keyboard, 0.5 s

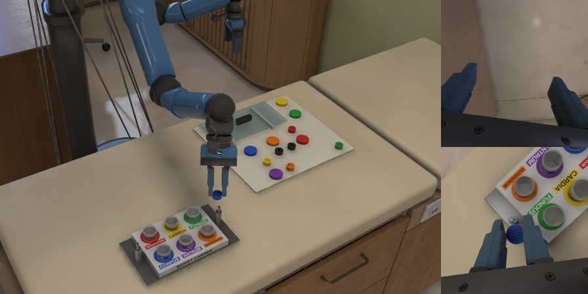R 31 1029 1068, 0 87 -50, -100 0 0, 25. L 91 1109 2012, 0 100 0, -30 0 95, 94. Base. Camera 1925, 2 63 77, 100 -4 0

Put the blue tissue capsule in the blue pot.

R> a91 r18 s104 x3
